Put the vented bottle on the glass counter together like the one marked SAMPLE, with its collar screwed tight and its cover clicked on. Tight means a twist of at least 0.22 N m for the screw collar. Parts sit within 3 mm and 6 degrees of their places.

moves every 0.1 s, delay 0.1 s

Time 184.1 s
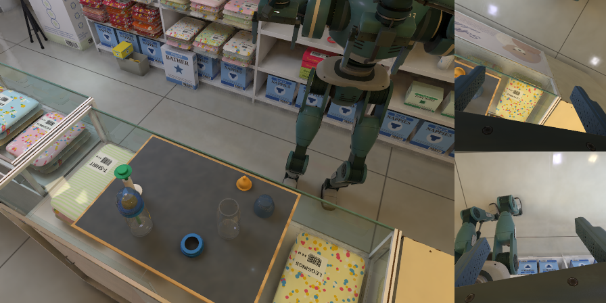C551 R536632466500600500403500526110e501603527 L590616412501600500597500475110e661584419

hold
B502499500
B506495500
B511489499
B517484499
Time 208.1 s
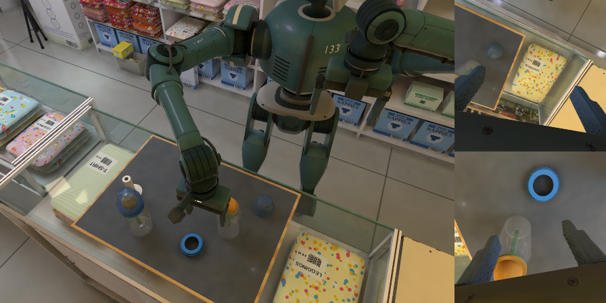C551 R485673336500600501406500535079e462609407 L562616368500600500596500473110e634583374

R476533488500495500500e504520494
R481527491500496500500e504517495
R487518494499497500500
R493510496
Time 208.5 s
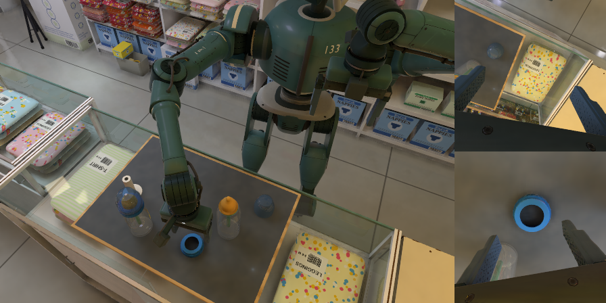C551 R475686331500600501404500528079e463617404 L562616368500600500596500473110e634583374

hold
hold
hold
hold
R500508500
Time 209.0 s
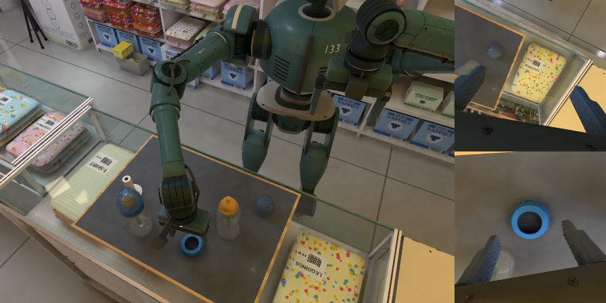C551 R474688331500600500404500528079e463619404 L562616368500600500596500473110e634582374

R500517500
R501525500
R501528500
R501524501
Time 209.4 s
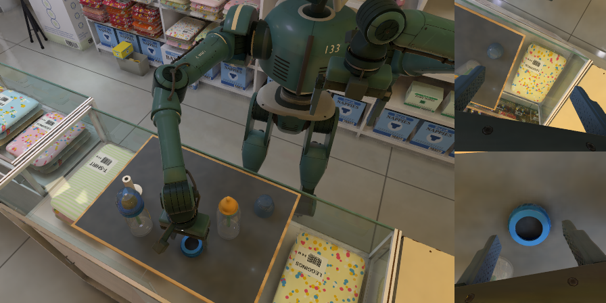C551 R474692331500600500404500528079e464622403 L562616368500600500596500473110e634582374

R501515500
R500507500
hold
hold
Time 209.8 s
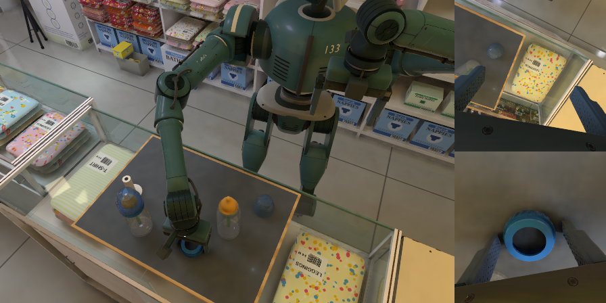C551 R475701331500600500404500528079e464626403 L562616368500600500596500473110e634582374

R500500500500500500476
hold
hold
hold
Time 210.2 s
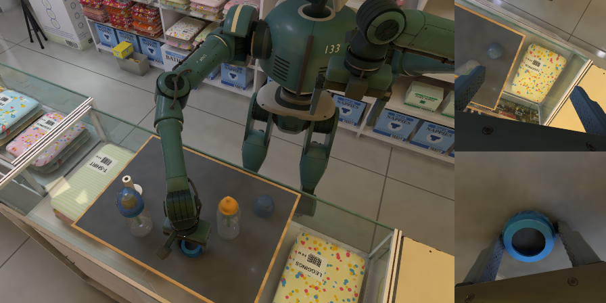C551 R474701331500600500404500528065e464626403 L562616368500600500596500473110e634582374

hold
hold
hold
R500500500500500500490
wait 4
R500493500500498500500 L495506497502496503487
R500484500500497500500 L489513493504492507474
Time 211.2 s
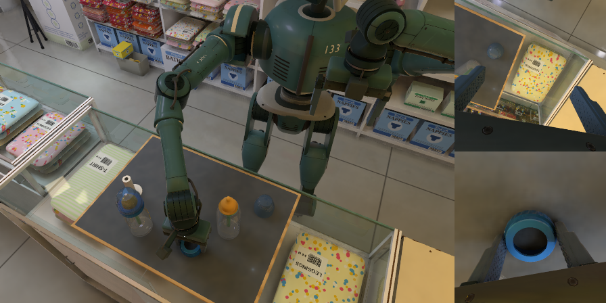C551 R474701331500600500404500528061e464626403 L562616368500600500596500473110e634582374

R500472499500495500500 L482523488508486511500
R501462500500493500500 L475531485512482515500
R501455501500491500500 L470536482515480517500e505528487
R502451502501490500500 L469537481517478517500
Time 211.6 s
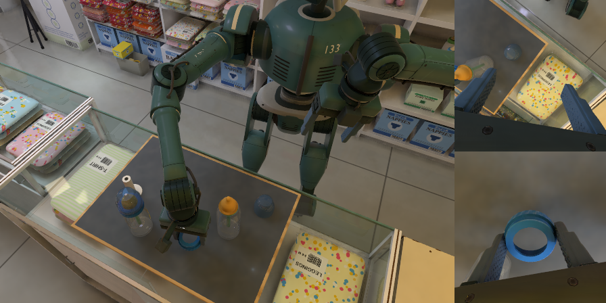C551 R475688331500600500402500519061e463620404 L553628363480597512598520497084e635590370

R506450503501490500500 L468537481518478516500
R509451504500490500500 L468537480520479515500
R514453507500489500500 L469537480522480514500
R520457511500488500500e503473505 L469536480523482514500
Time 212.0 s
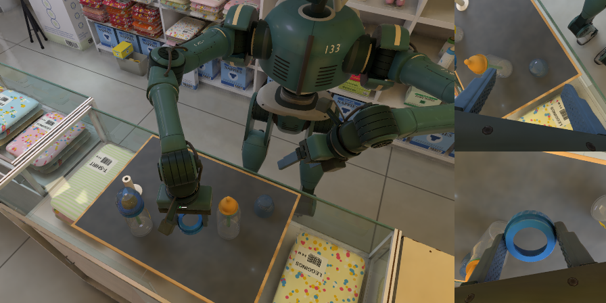C551 R477668332500600500400500505061e462610406 L540642356456586526588535532084e635605364

R529465515500489500500e502476506 L469536480524483513500
R536475518501490500500 L469536480526484512500
R537488519501489500500 L469535479527486512500
R534500517500489500500 L470535479528487511500
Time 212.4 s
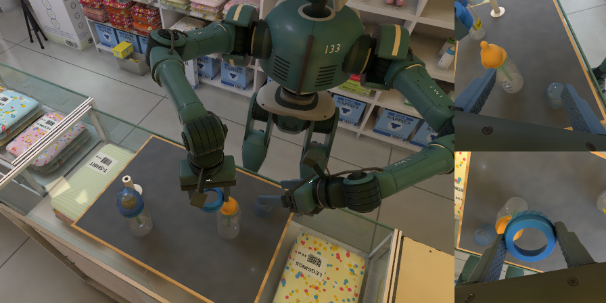C551 R491652339500600500401500486061e463600408 L525660346431560541566529569084e630623361

R522509511500492500500 L471533480528489510500
R509512504500496500500 L474530482526491509500
R502509501500498499500 L480523486519494507500
L487515491513496505500
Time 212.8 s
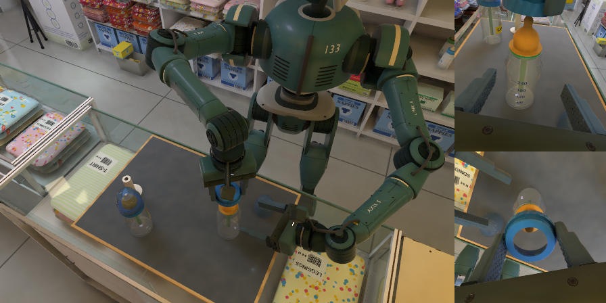C551 R499656343499600500403500476061e463600408 L514674338418531548552505585084e615643361

L493507496
L498502499502499501500
hold
L500500500500500500500
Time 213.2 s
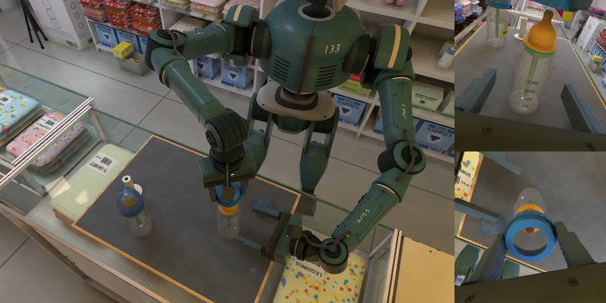C551 R499656343500600500403500476061e463601408 L511677336416524548550500587084e608648363

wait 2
L496505503
L492510506
L486515511
L482517514
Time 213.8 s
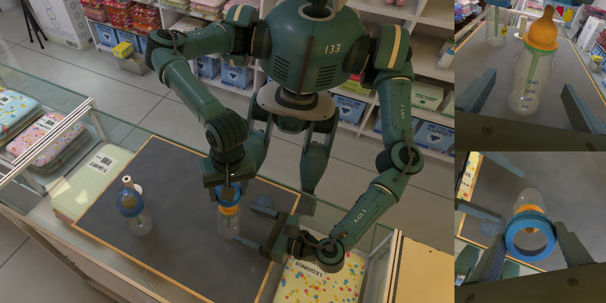C551 R499656343500600500403500476061e463601408 L510679337416524548550500587084e606649364

L479514515
L479509513
L483505510
L489503506
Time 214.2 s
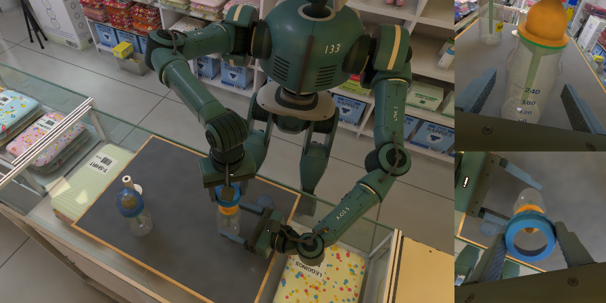C551 R499656343500600500403500476061e463601408 L502684343416524548550500587084e601653366

L495501503
hold
L500500500
L500500500500500500472
